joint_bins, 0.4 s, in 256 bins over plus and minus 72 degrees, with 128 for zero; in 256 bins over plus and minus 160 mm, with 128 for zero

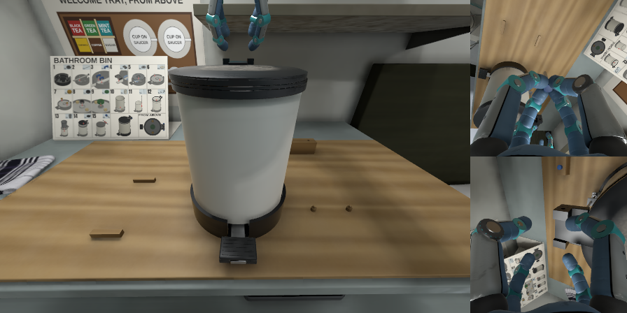R joints 101 26 -72 83 76 -88 -56, 535 -6 300, 45 -2 -89, -60 73 -32, 55, tips 0 -34 123, 34 0 123, 0 34 123, -34 0 123. L joints 115 78 -85 111 -69 89 127, 423 271 387, 22 0 -98, 33 94 8, 5, tips 0 9 122, 10 0 122, 0 -10 122, -9 0 122. Torso joints 516. Base. Head 0 32. Camera 166 0 273, 85 0 -52, 0 -100 0

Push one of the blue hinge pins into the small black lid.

128 128 128 128 128 127 128 90 128 134 128 122 128 128 128 123 128 134 128 128 128 128 128 128 128 128 128 0 128 128 128 128 128 128 128 128 128 128 128 128 128 128 128 128 128 128
